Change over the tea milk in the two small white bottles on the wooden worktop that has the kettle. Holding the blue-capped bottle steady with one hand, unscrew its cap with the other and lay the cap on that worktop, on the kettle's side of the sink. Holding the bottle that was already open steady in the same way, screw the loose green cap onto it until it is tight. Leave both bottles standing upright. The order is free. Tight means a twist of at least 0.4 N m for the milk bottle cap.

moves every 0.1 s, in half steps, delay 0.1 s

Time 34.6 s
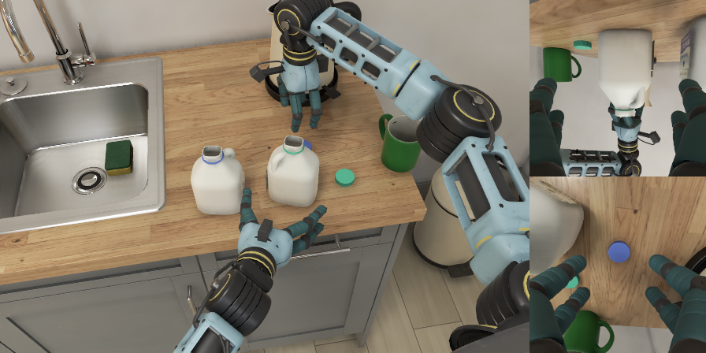C551 R511663421500600500479500598058t519463631i519537631m481537631r481462631e567627371 L502669365528534590405500530112t519566631i519434631m481434631r481566631e450654248

R488418443500546500500
R489434431500546500500e512478498
R491450418500546500500e524480500
R496464409500546498500e534478498
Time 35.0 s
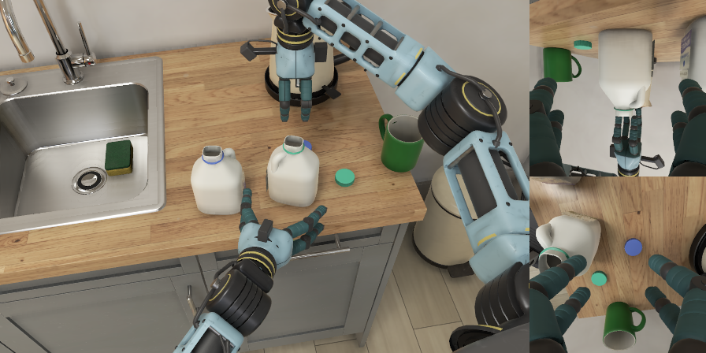C551 R509650413500600500504500600058t519463631i519537631m481537631r481463631e567622371 L502669365528534590405500530112t519566631i519434631m481434631r481566631e450654248

R497478405500542498500e536480497
R500488411498538500500
R500494435498526500500
hold
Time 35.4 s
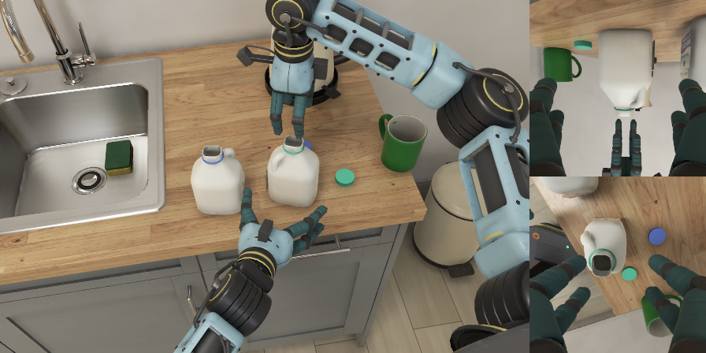C551 R508646399500600501527499596058t519463631i519537631m481537631r481463631e573619371 L502669365528534590405500530112t519566631i519434631m481434631r481566631e450653248

hold
hold
hold
hold
